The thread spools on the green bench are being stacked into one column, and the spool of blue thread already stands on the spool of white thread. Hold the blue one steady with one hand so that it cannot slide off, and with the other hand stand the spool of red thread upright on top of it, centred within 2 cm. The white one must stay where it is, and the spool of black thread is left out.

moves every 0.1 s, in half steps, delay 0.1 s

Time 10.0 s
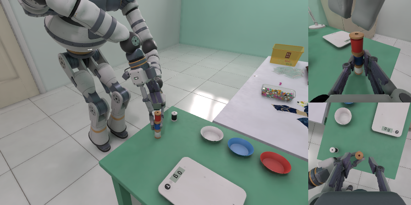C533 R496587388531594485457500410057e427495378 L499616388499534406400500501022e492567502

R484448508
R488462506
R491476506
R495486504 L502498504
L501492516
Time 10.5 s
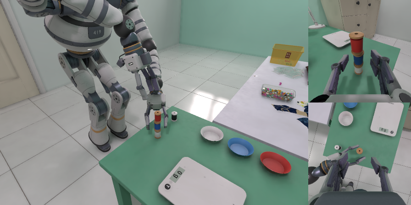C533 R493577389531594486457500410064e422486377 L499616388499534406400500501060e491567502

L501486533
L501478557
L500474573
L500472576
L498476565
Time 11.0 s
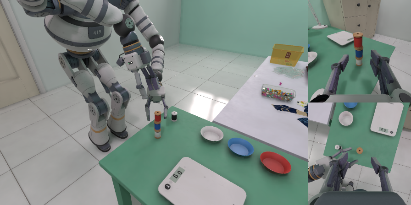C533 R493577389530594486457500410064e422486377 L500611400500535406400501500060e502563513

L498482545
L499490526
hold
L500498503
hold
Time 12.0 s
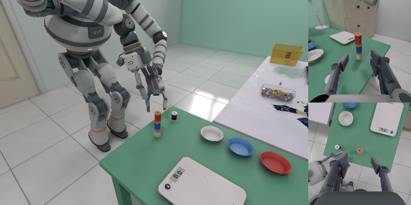C533 R492577390530594486457500410064e422486377 L500608409499534406400500501060e508559524

hold
hold
hold
hold
hold
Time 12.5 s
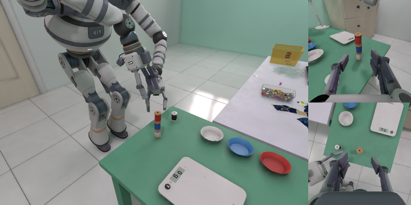C533 R493577390530594486457500410064e422486377 L500608409499534406400500501060e508559524

done
